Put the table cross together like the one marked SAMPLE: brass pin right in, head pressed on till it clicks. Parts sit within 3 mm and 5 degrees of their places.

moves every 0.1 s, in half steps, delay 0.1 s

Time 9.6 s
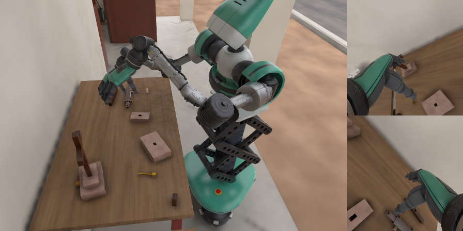C541 R423678500499600500406499465096t515488623i521606624m504606625r487607622l472604602e493677562 L450632432500600499594501535096t515512623i521394624m504394625r487393622l472396602e535626399

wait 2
Ri501500500r500489501l500498501
Ri502500500m501500500r500458494l502476507
Rm502500500r502436467l506446496
Rm502500500r503447447l507438468
Ri501500500r502475452l504461454
Rl501487464
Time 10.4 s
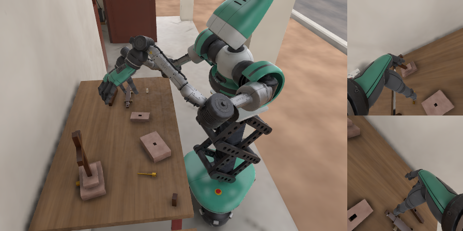C541 R423678500499600500406499465096t515488623i523606624m506606625r490540582l478542588e493677562 L450632432500600499594501535096t515512623i521394624m504394625r487393622l472396602e535626399

Rl501500483
Ri500498501r500500498l501500495
R504500499500496500500t500506501i500491501m500494500l501500496 L498502497
R509502499500492500500t500511501i500486501m500488500 L496506491501500497500
R517508496500484500500t500511501m500488500 L490514478501498494500
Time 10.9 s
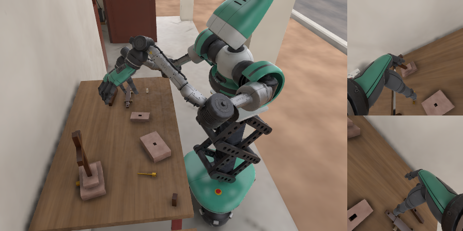C541 R423678500499600500407499463095t515491624i523599626m506603625r490540567l479539560e494677563 L450633432500600500594500535096t515512623i521394624m504394625r487393622l472396602e535626399

R526512492500472500500t500506500i500497499m500495500 L482522466500496493500
R537516490500462500500t500505500i500499500m500495500 L476526461501496490500
R544518490500456500500t500511501i500495500m500495500r500501498l500500499 L475528459499496488500
R547522488499454498500t500502500i500499500m500498500r500501500l501500500 L479524466499498491500
R545522489499452498500m500499500 L486514476499498496500
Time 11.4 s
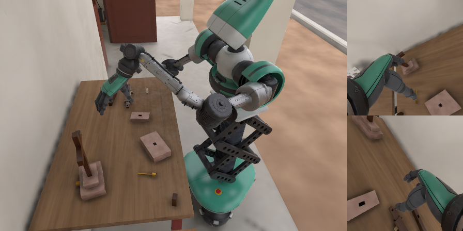C541 R431682498499600500420499440074t515502624i524591625m506592625r490540566l479539559e497680567 L445638423508600500592493538096t515512623i521394624m504394625r487393622l472396602e533626400

R547520488499452498500r500500501l500500501 L494506487
R547520488499452498500 L499502496500500500500
R547520488500452500500
R545520489500454500500
R545522489499454498500
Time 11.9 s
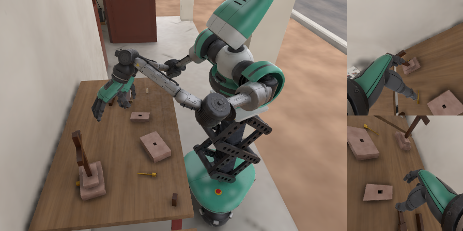C541 R443688495499600500455500411074t515502624i524591625m506591625r490540566l478539560e501682571 L443641420510599500592490538096t515512623i521394624m504394625r487393622l472396602e533627401

R544522487499454498500
R538524489499460498500
R530526492501470497500
R518524495502482499500
R509518499500492500500
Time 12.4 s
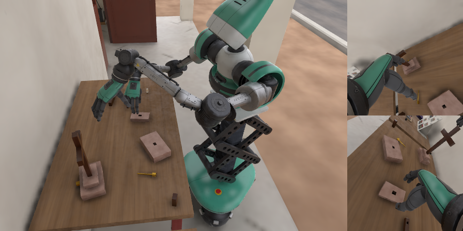C541 R454695492500600500492500400074t515502624i524591625m506591625r490540566l478539560e503684572 L443641420510599500592490538096t515512623i521394624m504394625r487393622l472396602e533627401

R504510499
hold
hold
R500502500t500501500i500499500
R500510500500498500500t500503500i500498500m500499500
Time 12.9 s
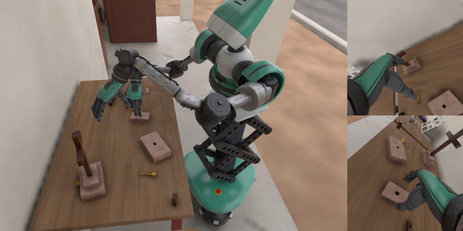C541 R455697492500600500494500400074t515502624i524591625m506591625r490540566l478539560e504685572 L443641420510599500592490538096t515512623i521394624m504394625r487393622l472396602e533627401

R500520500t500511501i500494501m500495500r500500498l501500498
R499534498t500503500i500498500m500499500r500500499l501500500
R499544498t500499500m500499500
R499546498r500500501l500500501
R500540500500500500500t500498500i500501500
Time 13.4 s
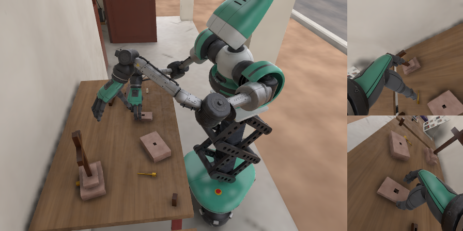C541 R455706491500600500495500400068t515505624i524588625m506589625r490540566l479539560e506687572 L443641420510599500592490538096t515512623i521394624m504394625r487393622l472396602e533627401

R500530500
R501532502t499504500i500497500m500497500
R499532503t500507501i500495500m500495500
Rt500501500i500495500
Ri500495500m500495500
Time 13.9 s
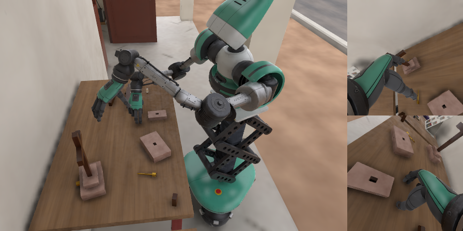C541 R454711491500600500496500400062t515508625i524584625m506586625r490540566l479539560e508688573 L443641420510599500592490538096t515512623i521394624m504394625r487393622l472396602e533627401

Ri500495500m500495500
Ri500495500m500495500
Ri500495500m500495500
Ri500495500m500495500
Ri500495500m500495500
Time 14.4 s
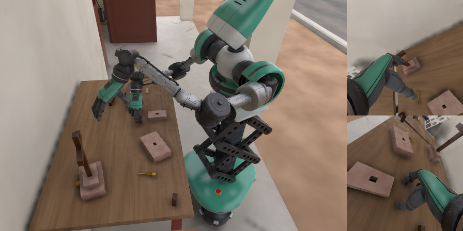C541 R455711491500600500495500400059t515504624i524577625m506579625r490540566l479539560e508688573 L443641420510599500592490538096t515512623i521394624m504394625r487393622l472396602e533627401

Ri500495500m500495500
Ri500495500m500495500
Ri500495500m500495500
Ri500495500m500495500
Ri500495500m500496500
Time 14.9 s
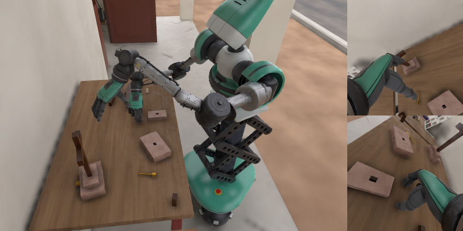C541 R455711491500600500495500400052t515504624i524570625m506572625r490540566l479539560e508688573 L443641420510599500592490538096t515512623i521394624m504394625r487393622l472396602e533627401

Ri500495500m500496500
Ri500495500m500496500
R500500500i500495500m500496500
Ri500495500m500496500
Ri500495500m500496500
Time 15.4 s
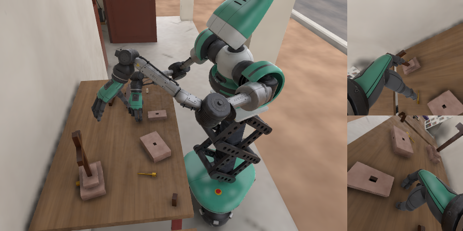C541 R455711491500600500495500400045t515504624i524563626m506565625r490540566l479539560e508688573 L443641420510599500592490538096t515512623i521394624m504394625r487393622l472396602e533627401

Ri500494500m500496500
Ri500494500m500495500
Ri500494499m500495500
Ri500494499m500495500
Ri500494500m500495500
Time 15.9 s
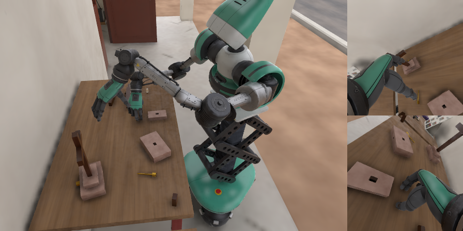C541 R455711491500600500495500400038t515504624i524555625m506559625r490540566l479539560e508688573 L443641420510599500592490538096t515512623i521394624m504394625r487393622l472396602e533627401

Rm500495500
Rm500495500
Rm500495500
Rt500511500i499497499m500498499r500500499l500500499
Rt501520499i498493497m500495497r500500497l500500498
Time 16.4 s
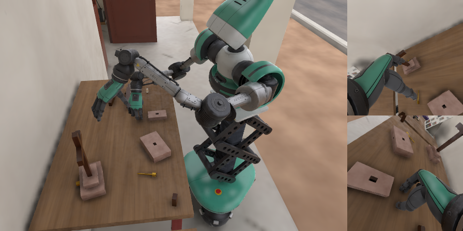C541 R455711491500600500495500400030t515506624i524550626m506551625r490540566l479539560e508688573 L443641420510599500592490538096t515512623i521394624m504394625r487393622l472396602e533627401

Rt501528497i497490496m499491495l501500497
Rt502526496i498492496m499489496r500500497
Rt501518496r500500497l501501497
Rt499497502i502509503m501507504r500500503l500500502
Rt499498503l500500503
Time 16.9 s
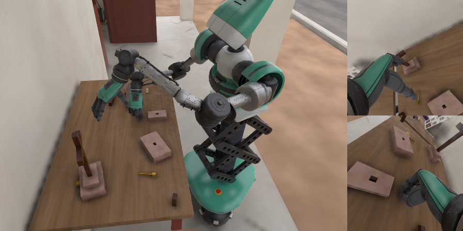C541 R455711491500600500495500400000t516533622i522544623m505542621r490540562l479539556e508688573 L443641420510599500592490538096t515512623i521394624m504394625r487393622l472396602e533627401

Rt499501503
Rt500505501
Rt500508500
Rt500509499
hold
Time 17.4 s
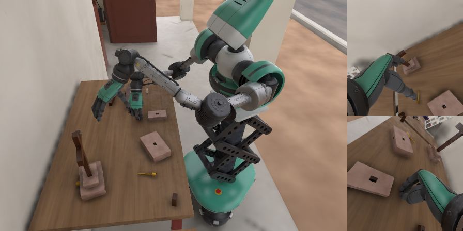C541 R455711491500600500495500400001t515535625i523550625m506550625r490540566l479539559e508688573 L443641420510599500592490538096t515512623i521394624m504394625r487393622l472396602e533627401

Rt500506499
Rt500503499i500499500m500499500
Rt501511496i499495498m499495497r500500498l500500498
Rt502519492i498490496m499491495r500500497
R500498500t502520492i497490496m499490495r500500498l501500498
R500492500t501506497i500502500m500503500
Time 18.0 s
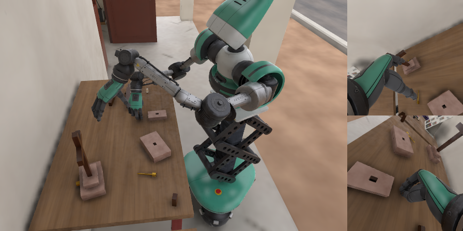C541 R455711491500600500495500400000t515543623i524549625m506549624r490540564l479539558e508688573 L443641420510599500592490538096t515512623i521394624m504394625r487393622l472396602e533627401

R500482500t500479503i502523503m501523503r500500501l500500501
R500468500t500463502i501535501m501541501r500500502l500500502
R500458500t499460502i502535500m500536501
R500454500i498523498m500523499
R500456500
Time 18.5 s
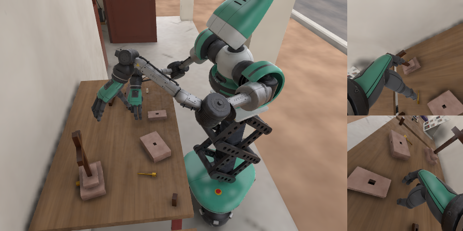C541 R455704491500600500495500400062t515509625i525584627m506587626r490540566l479539559e506686572 L443641420510599500592490538096t515512623i521394624m504394625r487393622l472396602e533627401

R500466500
R500478500
R500488500
hold
hold
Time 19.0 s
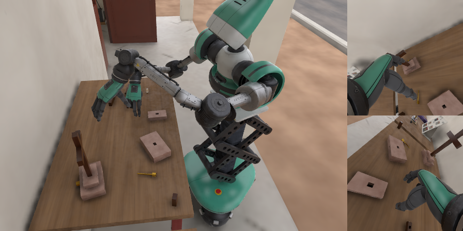C541 R455697491500600500495500400074t514502625i523591626m507591626r490540566l479539559e503684572 L443641420510599500592490538096t515512623i521394624m504394625r487393622l472396602e533627401

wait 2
R511498502500498500500
R527498504500494500500
R552498509500488500500
R571498513500482500500
R581498513500480500500e531514525
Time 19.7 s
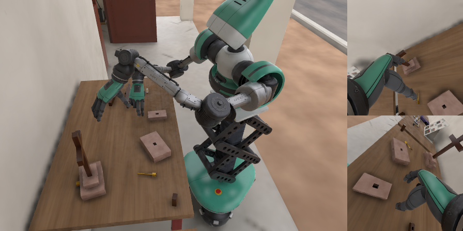C541 R462697493500600500502500400074t514502625i523591626m507591626r490540566l479539559e507685576 L443641420510599500592490538096t515512623i521394624m504394625r487393622l472396602e533627401

R580498511500482500500
R560498510499486498500
R536500507501492497500
R516500502502496499500
hold
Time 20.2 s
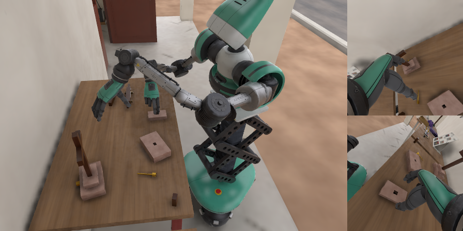C541 R477697495500600500514500401074t515502625i523591626m507591626r490540566l479539559e512687580 L444641420510599500592490538096t515512623i521394624m504394625r487393622l472396602e533627401

hold
hold
R503510501i500498500m500498500
R503520501499500498500i500499500m500499500
R502534499499498498500t501508500i500496500m500495499r500500499l500500499
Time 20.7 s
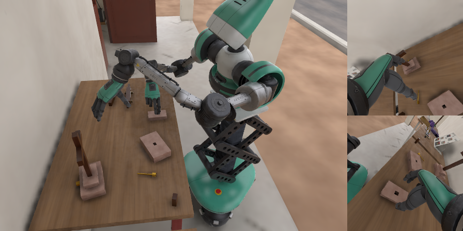C541 R478698495500600500514500401074t514502625i523591626m507591626r490540566l479539559e512687580 L443641420510599500592490538096t515512623i521394624m504394625r487393622l472396602e533627401

R499544498t501503500i500499500m500499500r500500501l500500501
R500546500t501506500i500497500m500496500r500500499l500500499
R500540500t500498500i500501500m500501501r500500501l500500501
R502528499m500501500
R502516499
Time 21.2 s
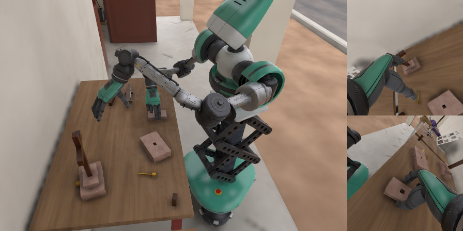C541 R478709495501600500515500401066t515507625i523588626m507587626r490540566l478539559e517690582 L443641420510599500592490538096t515512623i521394624m504394625r487393622l472396602e533627401

R500508500
hold
hold
Ri500498500m500497500
Rt500502500i500496500m500495500
hold
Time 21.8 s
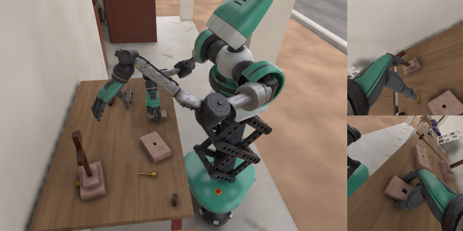C541 R478711495500600500515500401068t515505625i523588626m507588625r490540566l478539560e517690582 L443641420510599500592490538096t515512623i521394624m504394625r487393622l472396602e533627401

Ri500496500m500495500
Rt500503500i500496500m500495500
Ri500496500m500495500
Ri500495500m500495500
Rt500503500i500495500m500495500
